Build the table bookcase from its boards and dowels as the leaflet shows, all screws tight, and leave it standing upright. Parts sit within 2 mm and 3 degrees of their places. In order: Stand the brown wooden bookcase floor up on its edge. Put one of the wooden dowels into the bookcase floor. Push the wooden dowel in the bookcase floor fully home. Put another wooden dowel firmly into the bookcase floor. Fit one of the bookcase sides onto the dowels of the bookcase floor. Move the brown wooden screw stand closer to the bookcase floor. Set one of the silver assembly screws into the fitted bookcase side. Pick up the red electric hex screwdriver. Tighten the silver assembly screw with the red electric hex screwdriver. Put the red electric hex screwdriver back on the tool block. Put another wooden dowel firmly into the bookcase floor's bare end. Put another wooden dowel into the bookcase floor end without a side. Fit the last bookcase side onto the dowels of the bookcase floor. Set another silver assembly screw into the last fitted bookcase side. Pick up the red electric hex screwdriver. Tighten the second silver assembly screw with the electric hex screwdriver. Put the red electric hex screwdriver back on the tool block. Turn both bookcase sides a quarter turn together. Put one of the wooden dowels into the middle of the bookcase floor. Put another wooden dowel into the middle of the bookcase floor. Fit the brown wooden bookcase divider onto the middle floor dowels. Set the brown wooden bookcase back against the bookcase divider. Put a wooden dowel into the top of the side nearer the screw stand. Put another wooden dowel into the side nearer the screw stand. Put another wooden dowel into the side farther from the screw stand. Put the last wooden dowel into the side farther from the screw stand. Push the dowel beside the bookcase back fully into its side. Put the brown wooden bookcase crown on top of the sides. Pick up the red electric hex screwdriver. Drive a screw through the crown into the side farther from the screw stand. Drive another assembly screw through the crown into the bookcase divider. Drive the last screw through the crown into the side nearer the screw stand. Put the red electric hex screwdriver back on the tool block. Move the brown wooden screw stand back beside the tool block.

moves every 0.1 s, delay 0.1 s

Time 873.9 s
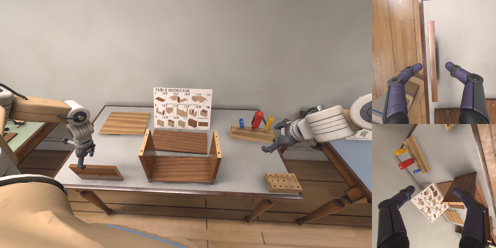C545 R580606341503583555442546433080t500451646i500548647e605557256 L381658346466594501505501600048t500532646i500468646e389551315 E528544

L501507498e507503506
hold
hold
hold
hold
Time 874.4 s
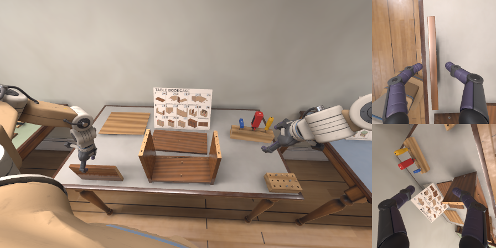C545 R580606341503583555442546433080t500451646i500548647e605557256 L381662346466594501505500600048t500532646i500468646e390551316 E528544

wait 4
L502497499
hold
hold
hold
L500508499
L499519499
